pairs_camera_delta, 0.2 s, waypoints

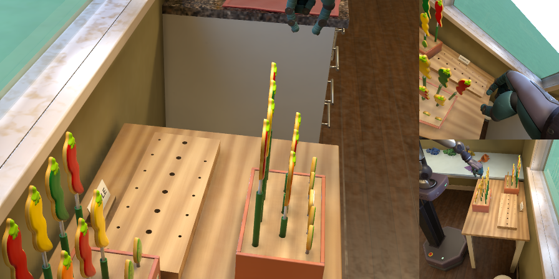R 183 -215 1118, -3 83 56, -97 -15 16, 12, tips 15 28 125, 15 66 126, 6 44 74, -10 40 66, -21 39 60. Base. Camera 863, 2 -83 -56

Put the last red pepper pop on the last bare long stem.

done
